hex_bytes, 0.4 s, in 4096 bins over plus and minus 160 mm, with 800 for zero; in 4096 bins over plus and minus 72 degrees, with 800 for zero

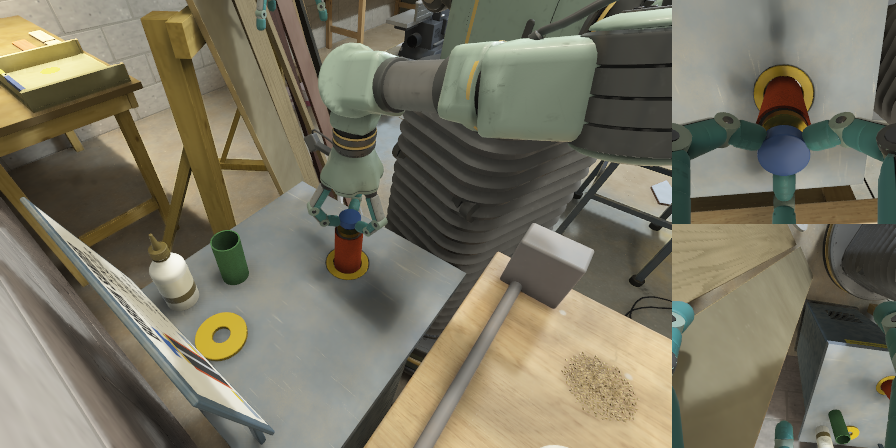R -107 217 863, 0 100 0, 48 0 -88, 142, tips 0 -82 147, 71 41 147, -71 41 147. L 28 417 423, 0 100 0, 29 0 96, 30, tips 0 23 131, 20 -11 132, -20 -11 132. Base. Camera 523, 1 71 71, 100 -1 0

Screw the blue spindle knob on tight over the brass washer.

8008008008008008000008008008008008008008008008008087FA8037FD808D4DE3A80082481E82F7E882F7D47E682D800800800
